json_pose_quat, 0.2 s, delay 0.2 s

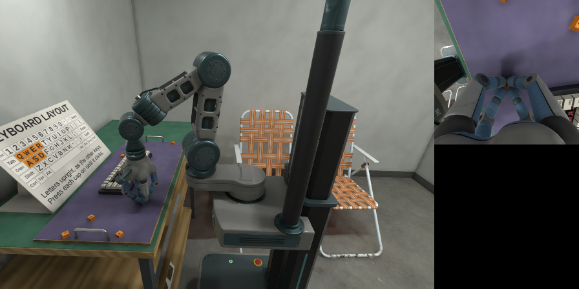R 421 71 29, 0 0 -100, 58 -82 0, 12, tips 0 -15 158, 16 0 158, 0 15 158, -14 0 158. Base. Camera 161 675 529, 1 -90 -43, -100 -2 2
{"arm": {"position": [0.421, 0.071, 0.029], "rotation": [0.000, 0.953, 0.302, -0.001], "gripper": 0.012, "thumb": [0.000, -0.015, 0.158], "index": [0.016, 0.000, 0.158], "middle": [0.000, 0.015, 0.158], "ring": [-0.014, 0.000, 0.158]}, "base": [0.000, 0.000, 0.000]}

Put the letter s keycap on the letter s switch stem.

{"arm": {"position": [0.421, 0.071, 0.032], "gripper": 0.000, "thumb": [0.000, -0.011, 0.155], "index": [0.011, 0.000, 0.155], "middle": [0.000, 0.010, 0.155], "ring": [-0.011, 0.000, 0.156]}}
